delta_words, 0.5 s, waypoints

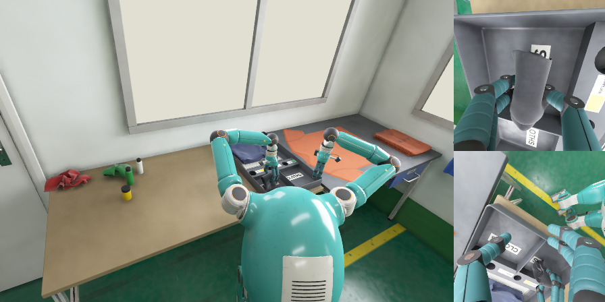R 552 775 1017, 0 100 -1, -42 -1 -91, 59, tips 0 -39 145, 12 37 147, -12 38 147. L 323 871 1057, 12 97 -22, -45 25 85, 15, tips 0 16 145, 12 -17 147, -12 -16 146. Base. Camera 1727, 5 55 83, 100 -8 0

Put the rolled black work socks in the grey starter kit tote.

R right 0 open 1t500500500i500500500m500500500 L right 12 down 24 near 22 tipnear 8 tipright 4 close 15t500494498i500505499m500505499 B500500500
